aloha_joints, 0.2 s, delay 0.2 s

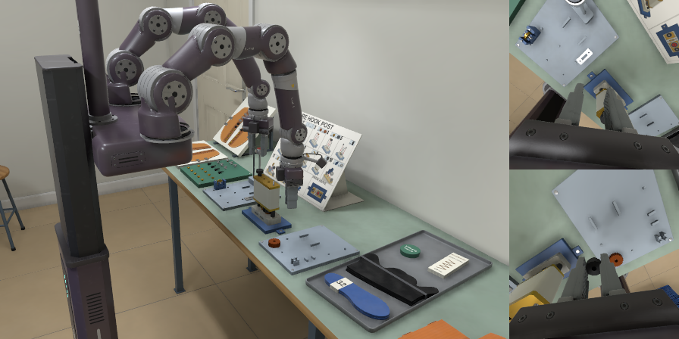R joints -5 53 26 88 -1 13 -153, 445 -157 130, 0 0 -100, -36 -93 0, 22. L joints -10 39 34 78 1 29 -133, 478 113 206, 0 -1 -100, 60 -80 0, 34. Torso joints 913. Base. Camera -273 -1250 742, 44 82 -36, 88 -47 1
[-0.176, 0.688, 0.594, 1.359, 0.012, 0.500, -2.328, 0.36, -0.084, 0.917, 0.454, 1.543, -0.010, 0.221, -2.677, 0.24, 0.913, 0.000, 0.000, 0.000]

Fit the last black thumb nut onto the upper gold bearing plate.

[0.037, 0.802, 0.519, 1.225, 0.000, 0.594, -2.004, 0.33, -0.266, 0.772, 0.412, 1.607, -0.007, 0.347, -2.858, 0.00, 0.913, 0.000, 0.000, 0.000]
